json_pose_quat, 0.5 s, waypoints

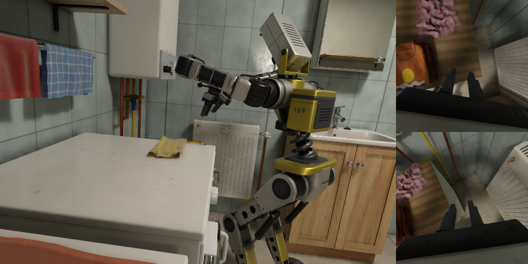R 555 -29 931, 48 30 -82, 52 -85 0, 28. L 443 139 931, 31 13 -94, 39 -92 0, 28. Base. Camera -574 980 1120, 77 -61 -22, -61 -79 8
{"right": {"position": [0.555, -0.029, 0.931], "rotation": [0.081, -0.919, -0.260, -0.286], "gripper": 0.028}, "left": {"position": [0.443, 0.139, 0.931], "rotation": [0.034, -0.966, -0.194, -0.169], "gripper": 0.028}, "base": [0.000, 0.000, 0.000]}

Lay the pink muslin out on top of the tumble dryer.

{"right": {"position": [0.555, -0.026, 0.931], "rotation": [0.080, -0.919, -0.260, -0.286]}, "left": {"position": [0.443, 0.141, 0.931], "rotation": [0.034, -0.966, -0.195, -0.169]}, "base": [0.000, 0.000, 0.211]}
